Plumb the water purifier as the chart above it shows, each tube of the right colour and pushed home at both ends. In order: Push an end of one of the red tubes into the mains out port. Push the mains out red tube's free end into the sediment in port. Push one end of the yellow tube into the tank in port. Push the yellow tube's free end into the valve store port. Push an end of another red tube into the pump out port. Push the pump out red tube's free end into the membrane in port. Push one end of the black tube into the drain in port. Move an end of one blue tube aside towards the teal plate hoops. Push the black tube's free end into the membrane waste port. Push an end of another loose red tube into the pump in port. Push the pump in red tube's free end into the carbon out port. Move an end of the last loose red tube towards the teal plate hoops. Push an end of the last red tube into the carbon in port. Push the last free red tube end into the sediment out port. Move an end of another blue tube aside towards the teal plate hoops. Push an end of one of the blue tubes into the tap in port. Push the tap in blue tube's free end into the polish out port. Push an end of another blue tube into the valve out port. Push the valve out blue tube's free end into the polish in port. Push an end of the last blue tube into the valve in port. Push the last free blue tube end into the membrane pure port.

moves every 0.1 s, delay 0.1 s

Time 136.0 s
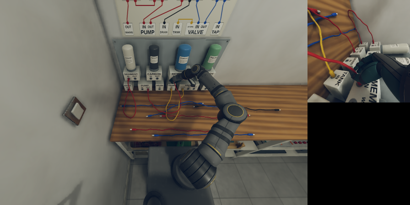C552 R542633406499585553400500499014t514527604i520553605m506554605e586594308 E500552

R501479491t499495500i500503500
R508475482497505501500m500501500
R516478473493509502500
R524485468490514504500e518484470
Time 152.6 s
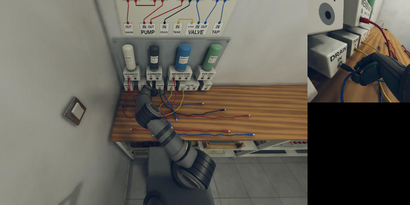C552 R515663404499585553600500502007t514532602i519551604m505552603e497591306 E500552

Rt502520490i498489496m500489496
Rt505533477i497481491m499481490
R501500501t507538470i496477488m498478487
R501499504t507538469i497476487m498477487
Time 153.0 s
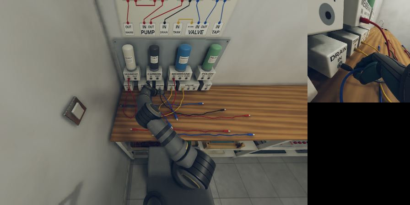C552 R515663404499585553600500502002t514536601i519550604m505550603e497591306 E500552

R501499507t507538468i496475486
R500499509i496474486m498476486
R500500511t507538469i496475487
R499500513t506537472i496477488m498478487
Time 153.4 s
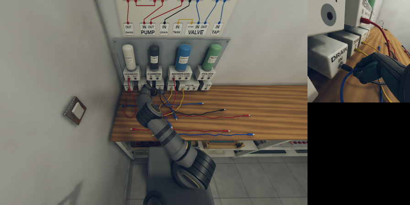C552 R515663405500585553600499501000t514536601i519549604m505549604e498592308 E500552

R498500514t506535475i497478489m499480488
R498500516t505533479i497480490m499481490
R498500517t505530481i498481491m499483491
Rt504528483i498482492m499484492
